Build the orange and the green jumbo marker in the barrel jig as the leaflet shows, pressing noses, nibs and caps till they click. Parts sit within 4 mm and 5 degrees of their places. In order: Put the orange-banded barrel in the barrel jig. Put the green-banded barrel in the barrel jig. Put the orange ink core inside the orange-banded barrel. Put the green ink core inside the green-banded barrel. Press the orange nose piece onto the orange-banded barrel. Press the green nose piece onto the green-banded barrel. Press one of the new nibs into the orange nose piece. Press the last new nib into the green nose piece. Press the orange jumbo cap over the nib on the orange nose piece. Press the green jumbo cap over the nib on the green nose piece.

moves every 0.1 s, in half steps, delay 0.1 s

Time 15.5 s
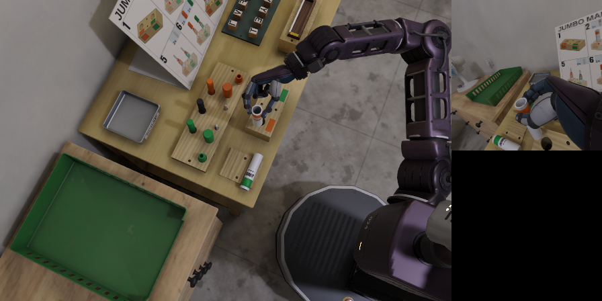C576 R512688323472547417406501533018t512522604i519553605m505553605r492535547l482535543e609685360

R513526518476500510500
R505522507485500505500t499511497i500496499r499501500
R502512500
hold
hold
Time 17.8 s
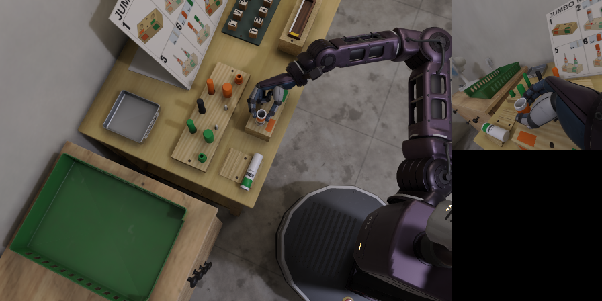C576 R514705326470544415405498532018t512522605i520553605m506553605r491536547l482535542e616695361

R500498498t500503500i500499500m500498500
Rt500499500i500501500m500501500
Rt500497500i500503500m500503500
Rt500495500i500505500m500505500
Rt500494499i500508500m500509499r500498502l500499503
Rt501496499m500506500r501497503
Rt501499500i500504500r500498505l501498505
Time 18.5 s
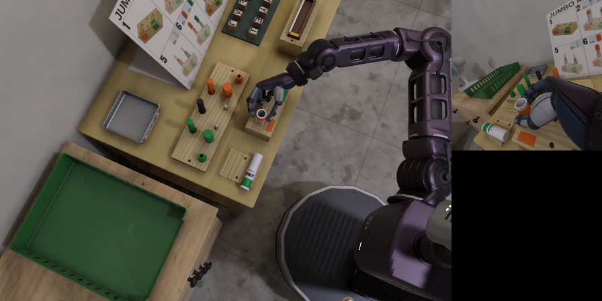C576 R514705326470544415405498532029t512517605i520558605m506559605r491536547l482535543e616695361

Rl500499502
Rt500501500r500500503l501498503
hold
R500492500t500498500i500503500m500502500r500500502l501499502
R503480507r500500502
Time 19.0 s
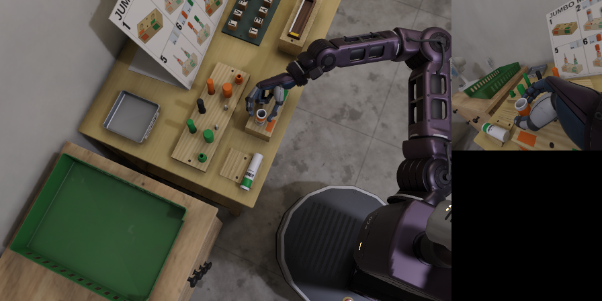C576 R514705326470544415405498532033t513516604i520562605m506562605r492533553l482532548e616695361

R506464513504500499500t500498500i500502500
R507452519509500495500l500501501
R505442509517500493500
R499440492528502489500
R493448468535504486500r500500501e473442491
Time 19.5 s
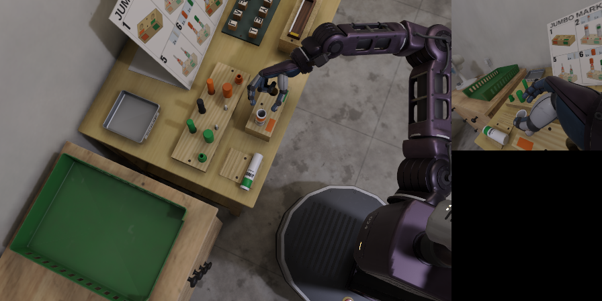C576 R516694329472552419405499532038t513514605i520565605m506564605r492533555l482533550e615691361

R488466449537504486500e468434486
R487484437539502486500e462436483
R483498432539502486500
R483504432537502486500
R483510432537502484500
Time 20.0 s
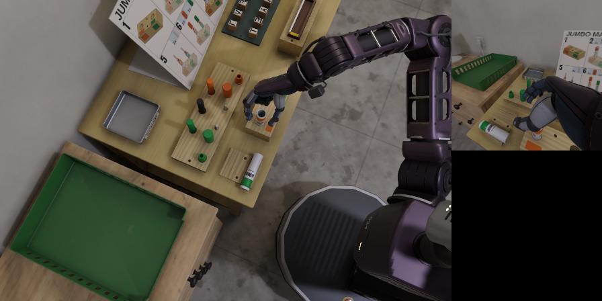C576 R513689316478578442406500535038t513514604i520565605m506564605r492533556l482533550e606676357

R483516434537502484500
R483520434537502486500
R485524436537502486500e442436447
R486530439537502486500e441436441
R486534441537502486500
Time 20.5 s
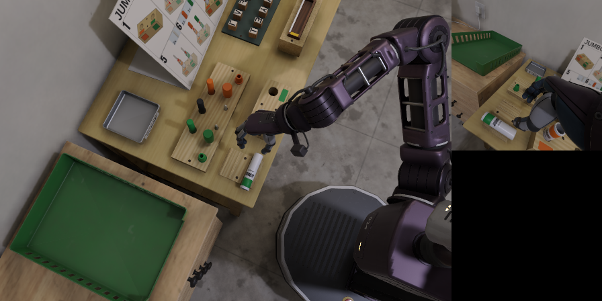C576 R509695301489595471407501537038t513514604i520565605m506564605r492533556l482533550e591660347

R485538445537502486500
R486542449537504484500
R488546453537504486500
R489552458537502486500e438470410
R492558464537502486500e446470399
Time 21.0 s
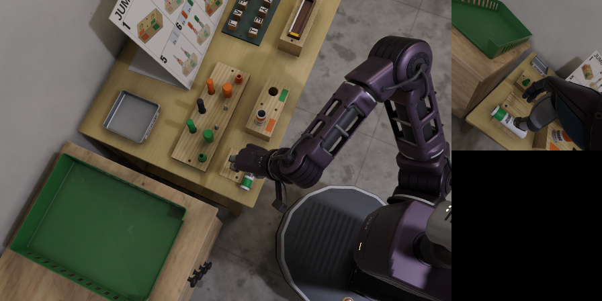C576 R506706289502600503408501539038t513514604i520565605m506564605r492533556l482533550e574648329

R495558473535502486500e449482408
R495558483531502487500e449498428
R497552491522500492500
R499544496
R500528498
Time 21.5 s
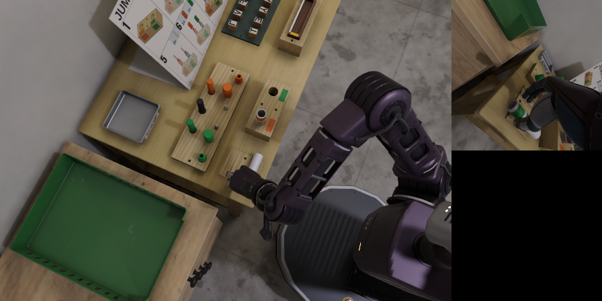C576 R505720285513595528409500540038t513514604i520565605m506564605r492533556l482533550e561645309

R502512500
hold
R500500498
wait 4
R502500498500502500500t500505500i500495500m500495500
hold
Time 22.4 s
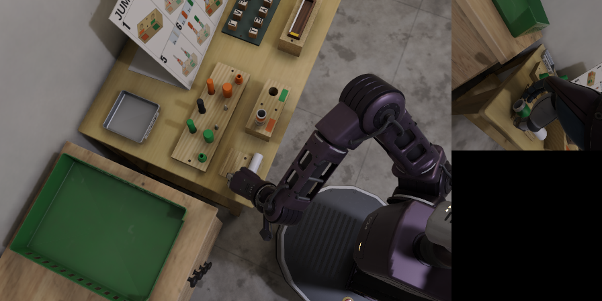C576 R505723285512595528409500540037t513514604i520564605m506564605r492533556l482533550e559647308

Rt500505500i500495500m500495500
R500500498t500504500i500495500m500495500
Rt500504500i500495500m500495500
Rt500504500i500495500m500495500
Rt500505500i500495500m500494500
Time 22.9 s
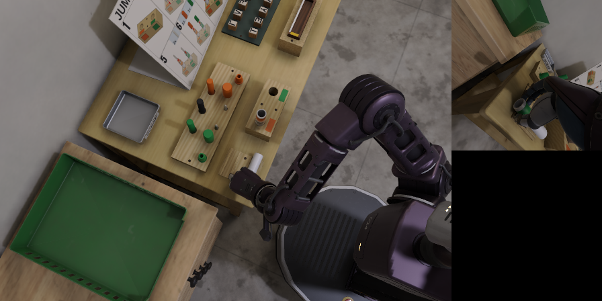C576 R505723285513595528409500541023t513521605i520556605m506556605r492533556l482533550e559647308

Rt500499500i500495500m500494500
Rt500499500i500496500m500500499
Rt500508498i499497499m499497498r500501499
Rt501515496i499496498m499496497r500500498l500500498
Rt502519495i499494498m499493498r500500497
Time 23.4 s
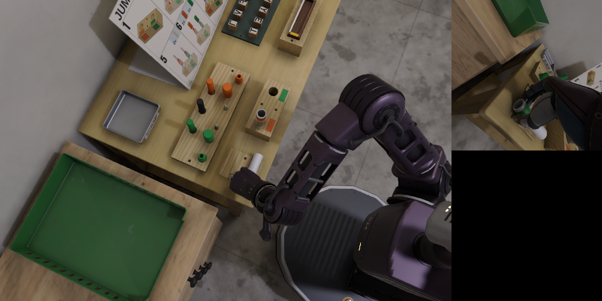C576 R505723285513595528409500541020t512521605i520553606m505554605r492534555l482533550e559647308

R502498498m500493497l501500498
R502490500t502516496i499493498m500492497r500500498l501501498
R500480500496500501500t501515496r500500498
R500460502489500504500r500500498l500500498
R503436505478500508500
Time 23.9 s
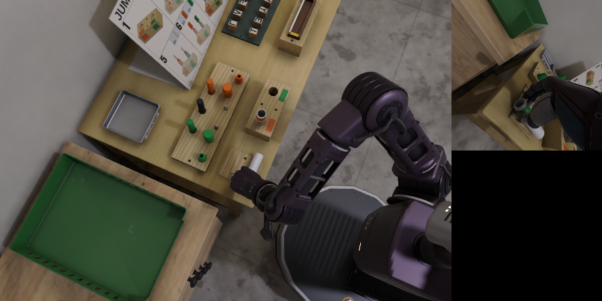C576 R505721285512596526409500541018t513523604i520554605m506554605r492534552l483534547e560646309

R505418507469498513500r500500498l500500498e563484560
R506412513465498514500e568492565
R507412517465498514500e568500566
R508412524465498514500r500501498l500501498e566510566
R509414530463498514500e562518565
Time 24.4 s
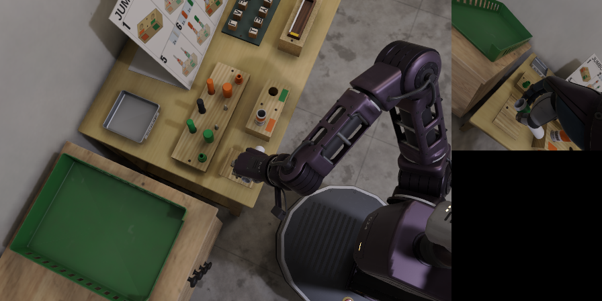C576 R506700288501600499408501540018t513523604i520554605m506554605r492533550l482534545e575644323

R512416537463498514500
R515422545463498514500
R517430554465498514500r500501499
R520440562465498514500
R522450571465498512500
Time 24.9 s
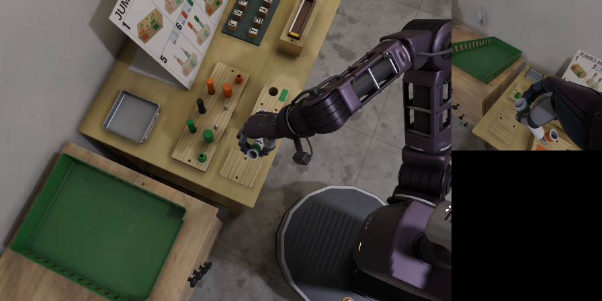C576 R509680298488594467407501537018t513523604i520554605m506554605r492535548l482535543e590651340

R523464577465498512500e556556552
R526476584463500514500e559562549
R526490584465500514500
R526502586465498514500
R526514586465498514500
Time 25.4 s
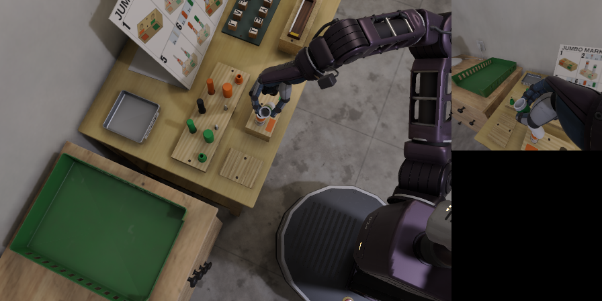C576 R515672319478577440407501536018t513523604i520554605m506554605r492535547l482535543e604666353

R526526584463498514500
R525536579465498514500
R523546577465498512500
R521556567465498512500
R517566554465498512500
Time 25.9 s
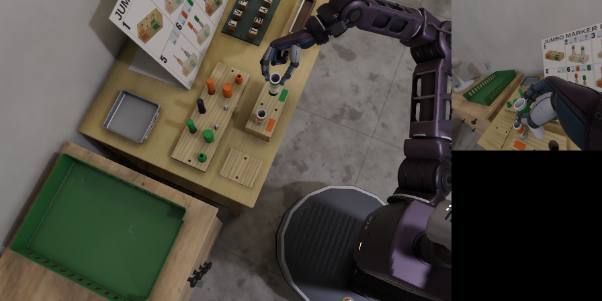C576 R522680339471551419406501534018t513523604i520554605m506554605r492535547l482535543e616686360

R512562539472500511500
R507550519480500509500
R501530504489500504500
hold
R500502498
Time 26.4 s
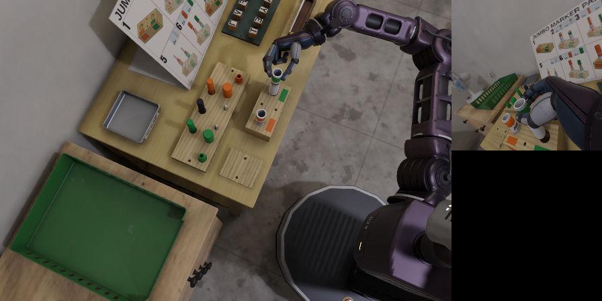C576 R524692346468532411406500533018t513523604i520554605m506554605r492535547l482535543e622696360

hold
hold
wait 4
R498504498504498499500
R498508498510498500500
R500512498508500499500
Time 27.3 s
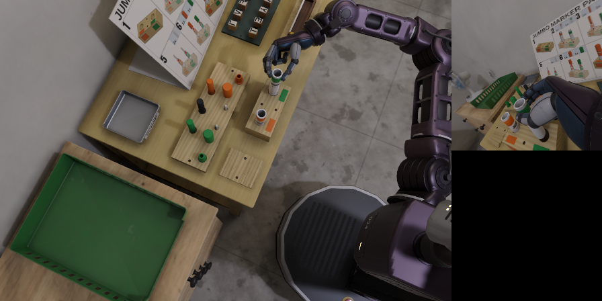C576 R524693346469534411405500533018t513523604i520554605m506554605r492535547l482535543e622696360

R500516498
R500524498
R500530498
R500534498
R500534498
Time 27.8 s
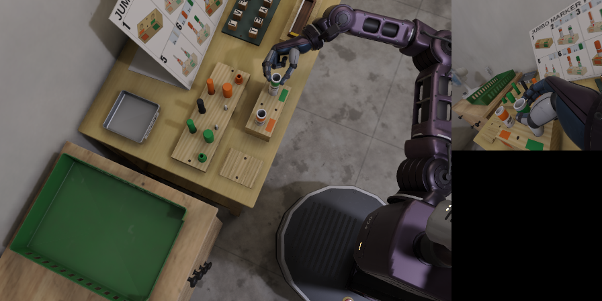C576 R524699346469536412406499533018t513523604i520554605m506554605r492535547l482535543e623697360

R500530498
R500524498
R500514498
hold
hold
